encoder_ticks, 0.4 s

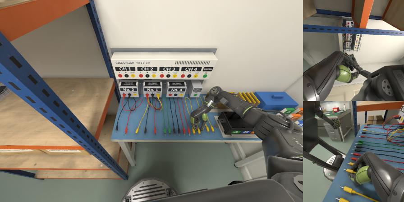R joints 49 49 -63 57 113 -98 -65, 367 -326 14, -65 4 -76, 15 99 -7, 4, tips 15 33 124, 16 60 125, 6 44 75, -10 40 66, -21 39 60. L joints -45 13 12 76 145 -104 -17, 70 212 47, -6 -75 66, -96 22 15, 10, tips 15 -34 125, 21 -59 126, 4 -59 126, -13 -60 122, -28 -62 109. Torso joints 443. Base. Head -9 49. Camera 97 -12 610, 65 -10 -75, -15 -99 0
2602,2601,1332,2697,3332,931,1305,4,15,33,124,16,60,125,6,44,75,-10,40,66,-21,39,60,1537,2191,2189,2915,3694,860,1852,10,15,-34,125,21,-59,126,4,-59,126,-13,-60,122,-28,-62,109,443,0,0,2048,1951,2601

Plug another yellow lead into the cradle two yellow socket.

2601,2602,1331,2699,3330,933,1307,0,15,38,124,16,56,125,6,44,75,-10,40,66,-21,39,60,1537,2191,2189,2916,3694,860,1852,10,15,-34,125,21,-59,126,4,-59,126,-13,-60,122,-28,-61,109,443,0,0,2048,1951,2601
